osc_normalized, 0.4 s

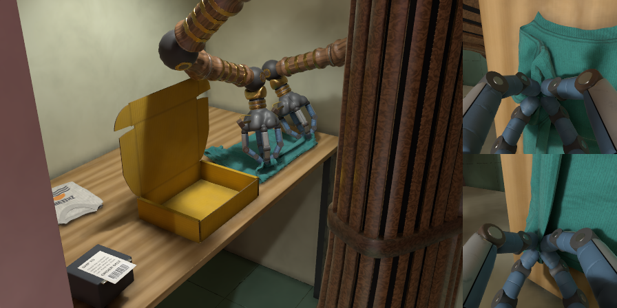R 598 -219 37, -51 -27 -82, 84 -35 -41, 8, tips 0 -15 174, 10 1 173, 1 12 173, -12 0 174. L 481 38 42, -36 3 -93, 31 95 -9, 8, tips 0 15 173, 13 1 173, 0 -13 173, -13 1 173. Base. Camera -875 864 829, 80 -41 -43, -46 -89 -1

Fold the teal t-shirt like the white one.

[0.043, 0.023, -0.012, -0.007, 0.001, 0.001, 1.00, 0.000, 0.000, 0.000, 0.000, 0.000, 0.000, 0.000, 0.000, 0.000, 0.000, 0.000, 0.000, 0.027, 0.015, -0.032, 0.000, 0.049, 0.000, 1.00, 0.000, 0.000, 0.000, 0.000, 0.000, 0.000, 0.000, 0.000, 0.000, 0.000, 0.000, 0.000, 0.000, 0.000, 0.000]
